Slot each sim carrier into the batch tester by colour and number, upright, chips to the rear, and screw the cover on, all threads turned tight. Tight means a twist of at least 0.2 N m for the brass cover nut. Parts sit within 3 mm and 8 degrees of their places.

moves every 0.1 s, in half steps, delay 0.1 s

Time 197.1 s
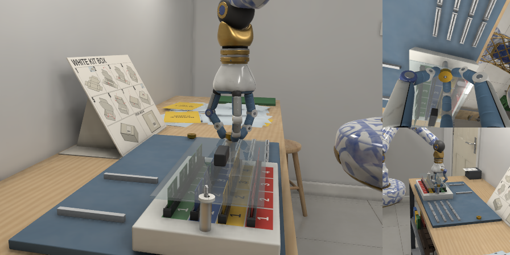C513 R521545442501600501593500462025t500478645i516512645m484511645e567442389

R501502498498384499500e508470536
R501502498498384501500t500499500
R501500498498386501500
R501500498498386501500
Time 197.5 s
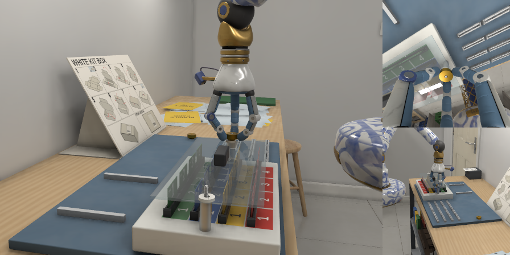C513 R522546442501600501593499536026t500477645i517512646m485511644e569435398

R499500498498386501500i499498499
R498500499499386502500e507482533
R498498499499386502500
R499498498498386499500t500501500i499494498
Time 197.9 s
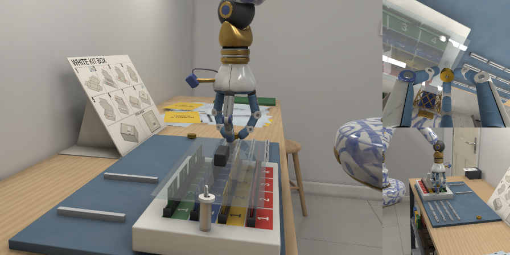C513 R522546442500600501521499598028t500476645i517517646m484511644e571429407

R499498498498386501500t500502500i501489498
R497498495498386501500i504486499
R499498496498386501500t500501500i505493500m498501501
R501500498498386501500i503495500
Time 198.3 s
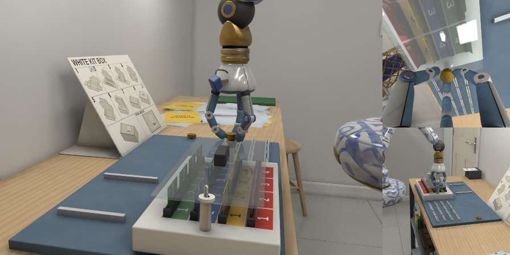C513 R521546442501600501439500579027t500478645i517513645m483511645e573426415

R500498500500386500500
R500500500500386500500i500502501
R500500500498388499500m502500499e503496526
R500498500498388499500i499503500m503500499
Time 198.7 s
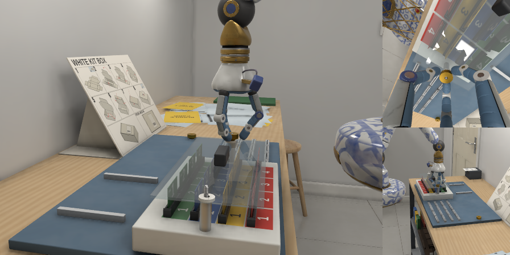C513 R521546441501600501400501504028t500478645i519509645m481512646e574424423

R500498500498386501500i500502500
R500500500498388501500i500501500
R499500502500388500500
R500500500500386500500
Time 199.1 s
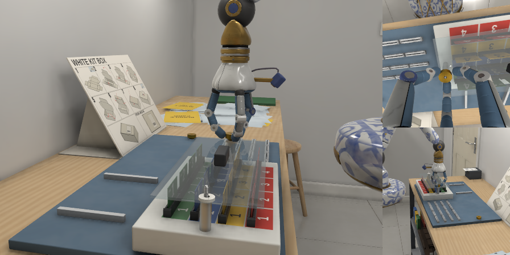C513 R522546442501600500432501427028t500478645i519512645m482512645e575423429

R500498500500392500500
R500498500498412499500m500499500
R500500500498436499500
R500500500499466502500m499500500
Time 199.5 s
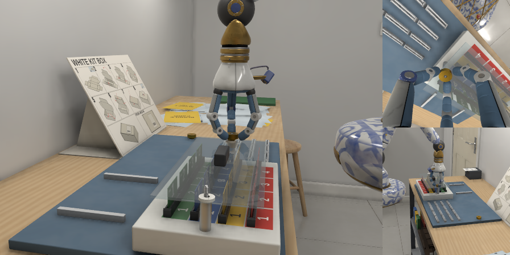C513 R522546442501600501504501400028t500478645i519512645m483512645e576422435

Re500498494
R500500500500500500500
hold
Rt500497501i500499501m499499502
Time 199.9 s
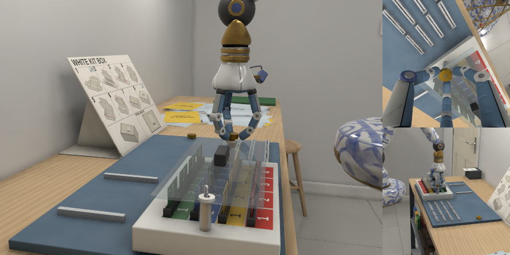C513 R521546442500600501520501402028t500478645i519512645m482512645e575422435

Ri498498501m500498502
Rm501498501
Ri497498500m504497500
R502500501500502500500t500501500m502499499
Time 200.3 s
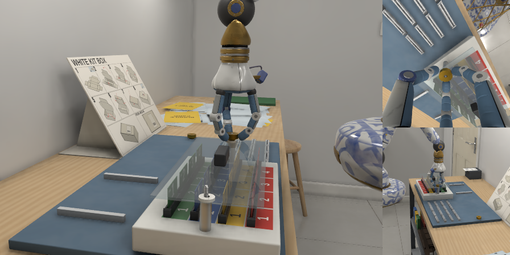C513 R521546442501600501519501402028t500475646i518510646m482510647e575422435

R502502501500512500500t500507498i493495496m508495496
R500502500500526500500t500513495i486492492m515491492
R500500500500542500500t500515493i482489489m519489488
R500500500500550500500t500509496i488494494m513493493
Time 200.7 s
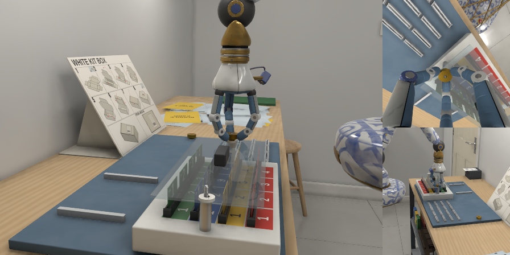C513 R521546442500600501505500400022t500479645i516508645m484509646e575422434

R502500501500544500500t500508497
R502500501501532498500i487494494
R502500501501518498500m513492493
Rt500510496i485493492m515491492
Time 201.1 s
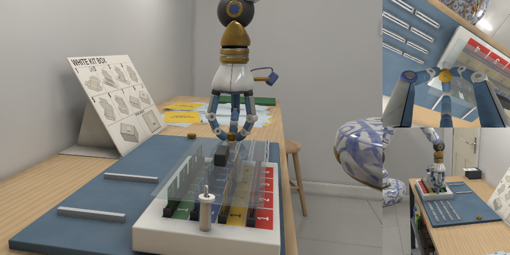C513 R521546442501600501476501403022t500479645i515508645m484509645e575422432

Rt500512495i483492491m517490491
Ri482491490m518489490
R502500501500502500500
R502500501500514500500
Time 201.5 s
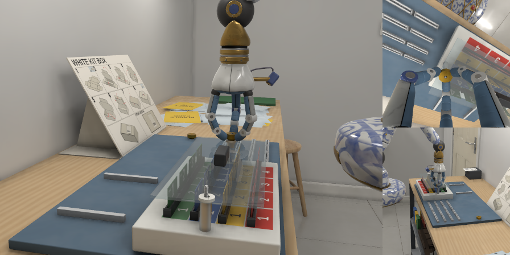C513 R521546442501600501474501403022t500479645i515509645m484509645e575422432

R502500501500530500500
R502500499500550500500
R502500499500562500500
R502500501501554498500
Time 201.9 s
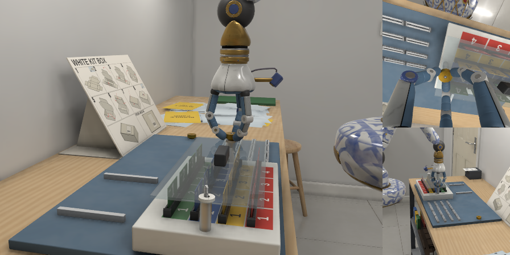C513 R521546442500600500447501415021t500479645i514509645m484509646e575422431

R502500501501540498500t500512494i484491490m520491489
R502500499500522500500
hold
hold
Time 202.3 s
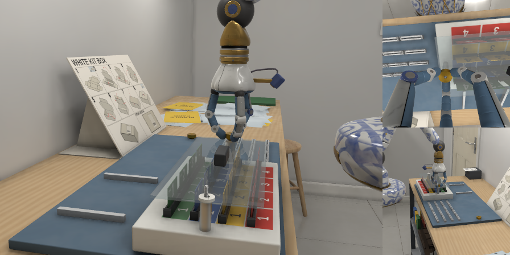C513 R521546442500600500428501431021t500480645i514509645m484509646e574423429

R502500499500514500500
R502500499500532500500
R502500499501550498500
R502500499501562498500e496504478
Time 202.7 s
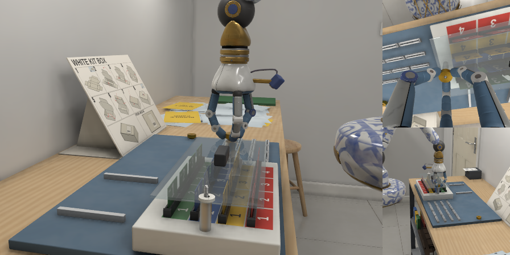C513 R521546442500600500417500444021t500480645i515509645m484510646e574423428

R502500499500554500500
R503500497500540500500
R503500497501522498500
hold
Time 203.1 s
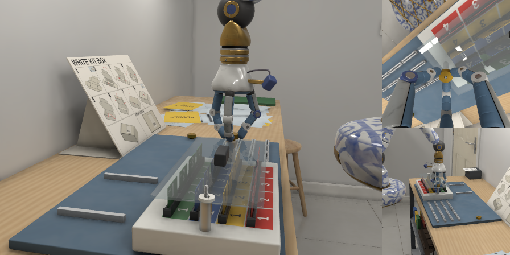C513 R521546442500600501403500478022t500480645i515509645m484510646e574423425

hold
R503500497500514500500
R503500497500532500500
R503500497500550500500
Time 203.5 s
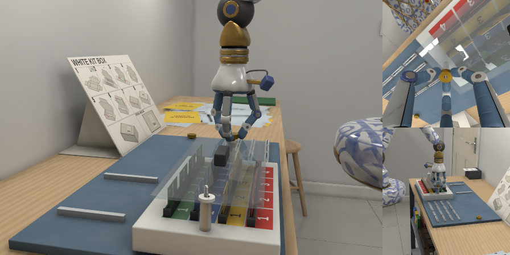C513 R521546442500600501401500487022t500480645i515509645m484510646e574423424

R503500497501562498500
R503500497501556498500t500511495i482493490m518488489
R503500497500540500500
R502500499498522499500t500509496i480496490m516484489
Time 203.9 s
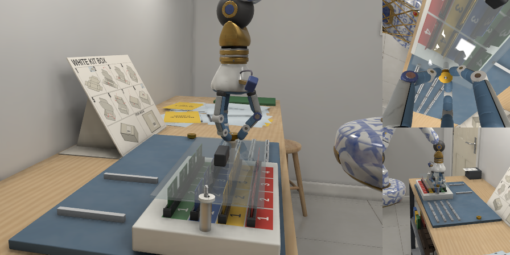C513 R521546442501600501404500527021t500481644i516506645m486514645e573424421

Ri480497490m516482488
R502500499500500500500i479497490m515482489
hold
Ri480498490
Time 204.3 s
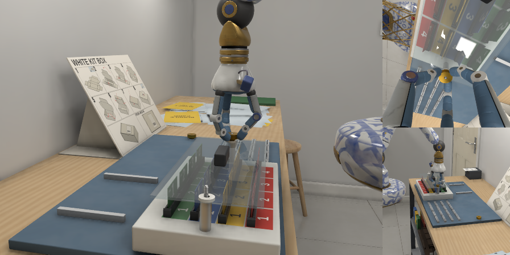C513 R521546442500600501406500533021t500481644i515507645m485512646e573424420

R504500499500502500500
R504502499501522498500
R504502499501544498500
R504502499500552500500e498506480
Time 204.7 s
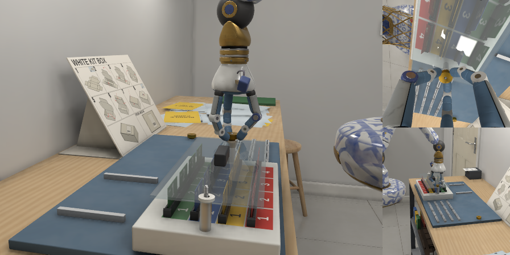C513 R521546442500600501408500540021t500481644i515508645m484512646e573424420

R504500499498550499500i480498490m517482488
R504500499499530498500
R504502499501510498500
R504502499500502500500
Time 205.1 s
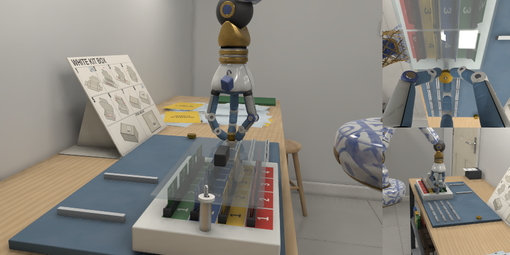C513 R521546442501600501427500568021t500481644i514508645m484512646e572425417

hold
R504500499500502500500t500508497i480499491m517482488
R505500497500514500500
R506502500498530499500
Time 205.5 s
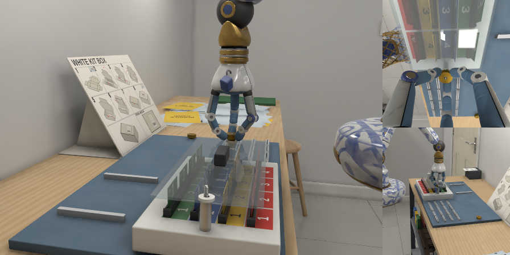C513 R521546442500600501429499570021t500481644i514509645m484512646e573425416

R506502500499550498500
R504502499501562498500
R505502497501554498500
R507502498501540498500
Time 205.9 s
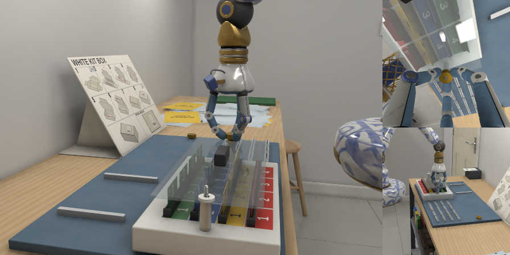C513 R521546442500600501460499592021t500482644i514509645m484512646e572426414

R507502498500522500500i479499490m517481487
R507502498500508500500
Ri478500490
hold
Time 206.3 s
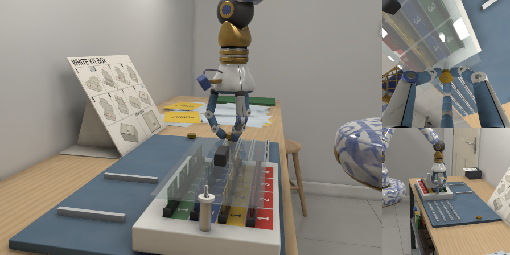C513 R521546442500600501473499596021t500482644i515508645m484512646e572427412

R507502498498502499500t500507497m516480487
R507502498499516498500
R505502497501532498500e495508482
R505502497501550498500
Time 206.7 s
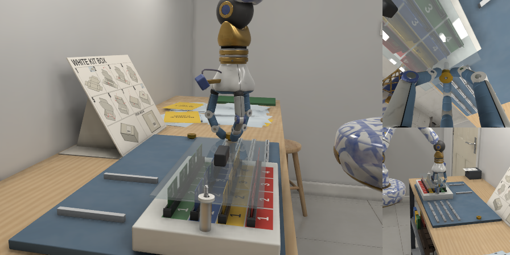C513 R521546442501600501481499598021t500482644i515508645m484512645e572427412

R507502498501562498500
R507502498501556498500
R506502495500542500500m516480487
R506502495500524500500m516479487
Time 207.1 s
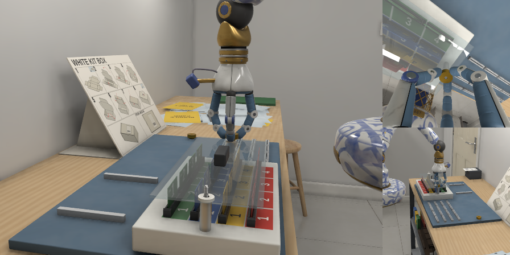C513 R521546442500600501521499598021t500482644i516507645m485512645e571429407

Rm514478488
hold
Rt500509496i483494490m513478487
Rt500507497i488494493m512486491
Rt500502499i496498498m503494498
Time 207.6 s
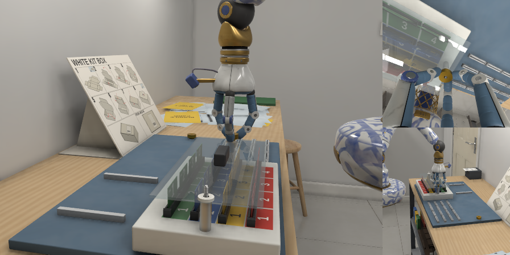C513 R521546442500600501527499596020t500480645i510514645m487512645e571429406

R502500494t500499500i501500500m499500500
Rt500498500i501501500m498500500
Rt500498500i501501500m498500500
Rt500497500i501500500m498500500
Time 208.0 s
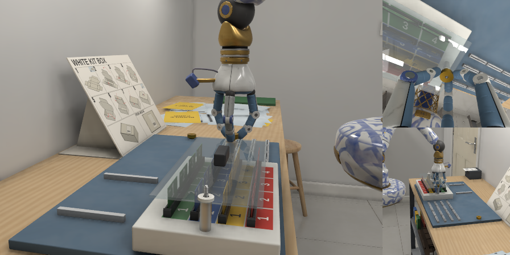C513 R521546442500600501528499596025t500479645i513516645m486514645e571429406

R501500498498494499500t500499500i501500500m498500500
R501500498498478499500
R500500500500460500500
R500500500500452500500
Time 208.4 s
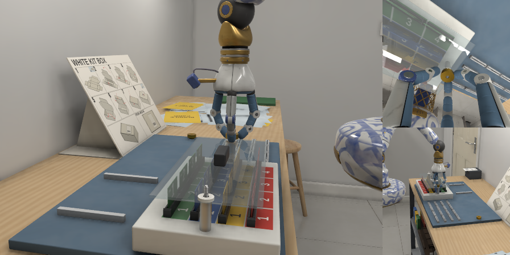C513 R522546442501600501516499599028t500478645i514518645m484514645e571429407

R500500500500454500500i500498500
R500500500500472500500
hold
Ri501497499
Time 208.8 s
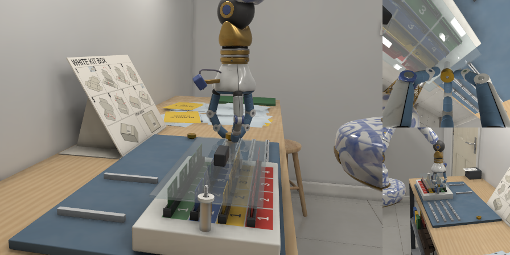C513 R522546442501600501490499599028t500478645i514517645m484514645e572428410

hold
Rt500499502i507494502m498496502
R501500498t500501502i507495502m500495501
Ri506496502
Rt500504500m502497500
R500502500500502500500t500501500i501498500m501499500
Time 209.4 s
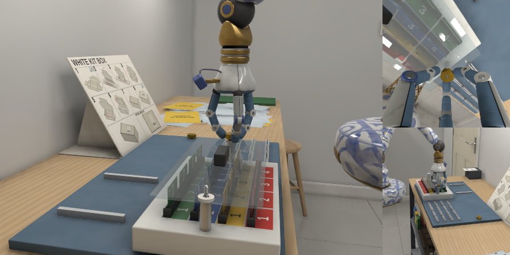C513 R522546442501600501490499599028t500478647i519514646m483510646e572427410

R500504500500512500500t500506497i492494497m508495496
R500504500500524500500t500511495i485490493m515491492e496508486
R500504500500540500500t500514493i481489490m519488488
R501502498500552500500
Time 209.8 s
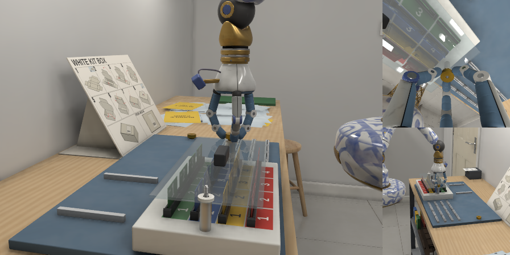C513 R522546442501600501496499600024t500481646i519511646m484510646e572428409

R501502498500548500500i481493491
R501502498501534498500i479496490m516486489
R500502500501518498500i478498491m515484490
Ri477499491m514482490
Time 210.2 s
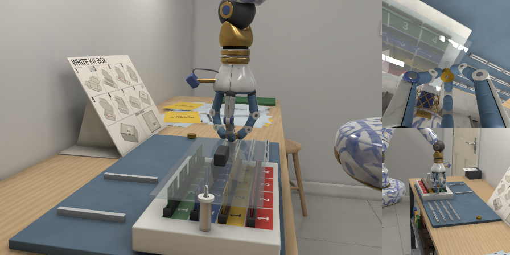C513 R522546442501600501531499595021t500483645i521505645m488513645e571430405

R500502500498502499500i477500491
Ri476501491m513481490
hold
R501502498500504500500i476502490m512480489
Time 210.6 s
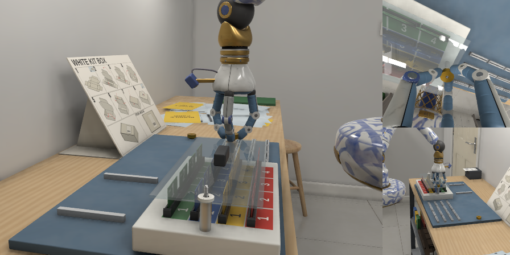C513 R521546442501600501533499594021t500483645i520506645m488513645e571430405

R501502498500522500500
R501504498500540500500i475502490m512479489
R501502498500548500500
R500502500500548500500i479497491m510477490
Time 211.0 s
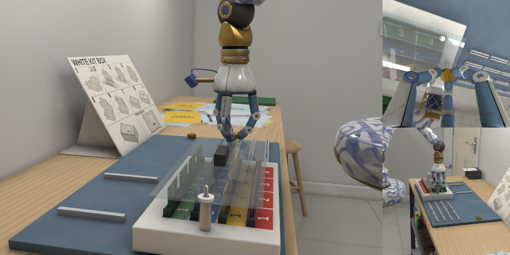C513 R522546442501600501547499588021t500482645i517511645m489513645e571431404

R500502500500532500500
R500504500m512483489
Ri477498490m514488490
hold
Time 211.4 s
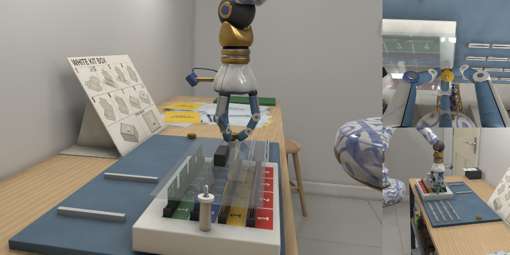C513 R522546441500600501564499577021t500482645i519510645m485505645e570432402

Rt500509496i484495493m511491493
R499502502t500503499i494499498m504497498
Rt500499500i500500501m499500500
Rt500499500i500501500m498500500
Rt500498500i501502500m498500500
Rt500498500m498500500
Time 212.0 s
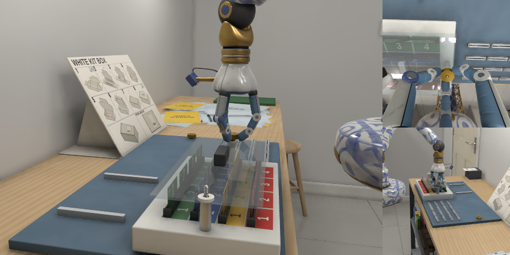C513 R522546441500600501565499576024t500481645i520509645m484507645e570432402

Rt500494500i505505500m493503500
Rt500490501i508507501m489507501
R500500500t500488501i506505501m488509501
Rt500488502i502502501m489510501
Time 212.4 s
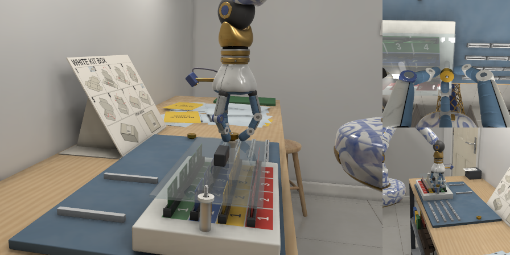C513 R522546442500600500565499576033t500477645i524513645m480509645e570432402

Rt500491502m492508501
Rt500500501i498499500m503500500
R500498500t500509498i491495497m513492497
R499488502t500516496i484491494m521487493e504500493
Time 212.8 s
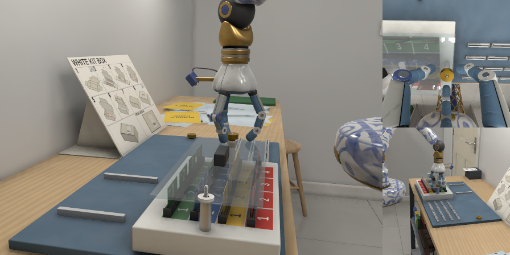C513 R522546442500600500565500576049t500468646i527515646m470518646e570432402

R498474506t500516494i483490492m520488491
R497454516501498498500t500494502i506504503m493504503
R495440532501494498500i512507505
R486448561500482500500
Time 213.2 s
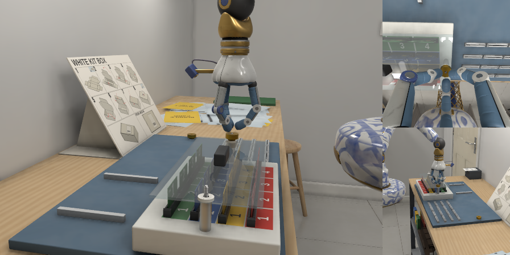C513 R521540443501600501565499576014t500482642i513507641m489506640e573430402

R480466586500470500500
R479490598500454500500
R478504600500440500500
R478512602501432502500
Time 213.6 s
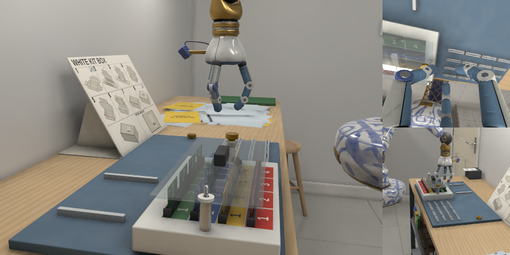C513 R517532460501600501546499589044t500470647i526515646m474515647e569429413

R478514602501428502500
R478512602501426502500
R478514602499424502500
R480514601499424502500
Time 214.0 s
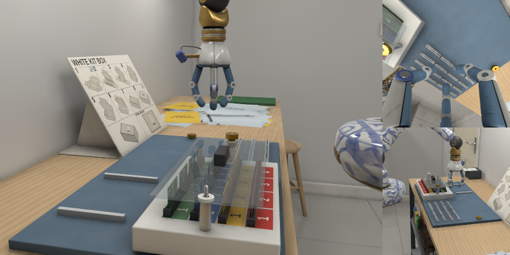C513 R512535483501600502493498600044t500470647i526515646m474515647e560433430

R480512602501426502500
R478512602501426502500e481540578
R478514602501426502500e482548580
R480520601501428502500e489552584
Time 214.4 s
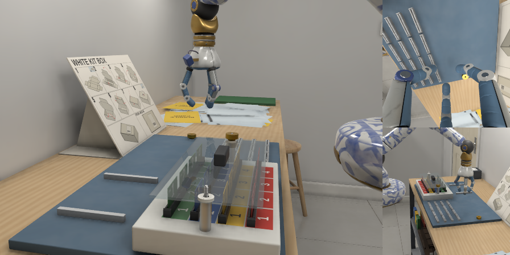C513 R507538505501600502440499580044t500470647i526515646m474515647e555442448

R481526597499432502500e491560585
R482546587499444502500
R483568570501460502500
R489580543501476502500
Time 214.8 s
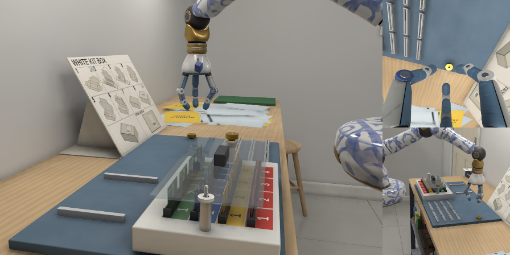C513 R503545526501600501409501541044t500470647i526515646m474515647e552456467

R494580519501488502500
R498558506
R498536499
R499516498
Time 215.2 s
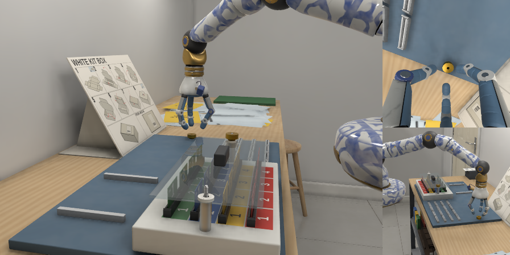C513 R501561532500600501404500530044t500470647i526515646m474515647e550468474

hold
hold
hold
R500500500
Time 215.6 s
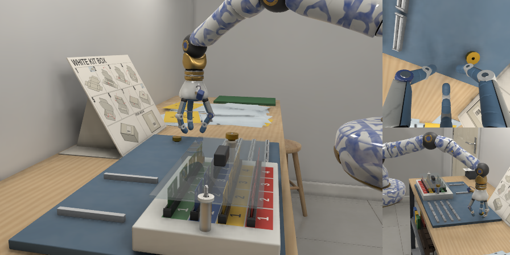C513 R501563532500600502405499530044t500470647i526515646m474515647e550469474

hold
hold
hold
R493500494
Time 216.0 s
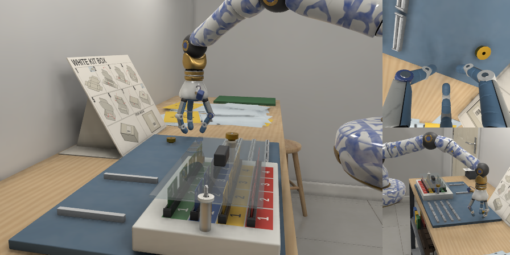C513 R501563532500600502405499530044t500470647i526515646m474515647e550469474

R485500487
R471500477
R461498470
R455498463
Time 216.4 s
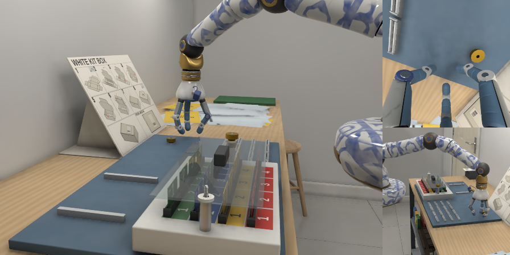C513 R498563529500600502405499530044t500470647i526515646m474515647e549470473

R457500464
R468500474
R479498485
R492500493
